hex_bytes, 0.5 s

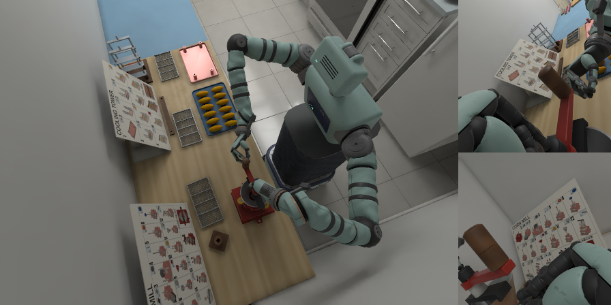R 44 845 318, 48 8 -87, -88 0 -48, 0, tips 11 33 104, 18 40 105, 3 40 105. L 75 774 190, -13 98 15, 81 20 -55, 0, tips 18 -37 67, 15 -41 105, 5 -37 62. Base. Camera 1047, -3 92 39, 100 3 0

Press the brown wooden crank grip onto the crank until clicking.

7FB802802800800800FFF8008008008008008008008008007F17D775A800800800FFF8008008007FB8037F7800800800800800800
